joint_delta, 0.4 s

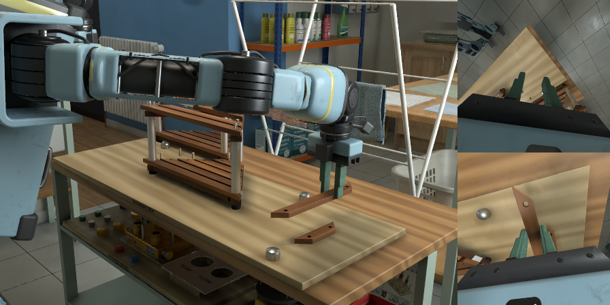R joints 104 50 -98 63 -88 79 12, 579 -447 86, -1 0 -100, 2 -100 0, 25. L joints 128 71 -95 114 101 -99 -9, 412 366 272, 0 -1 -100, 80 60 0, 35. Torso joints 463. Base. Camera -313 -1144 510, 62 73 -29, 76 -65 0

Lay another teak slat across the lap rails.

R536510509525501543476475 B500500500
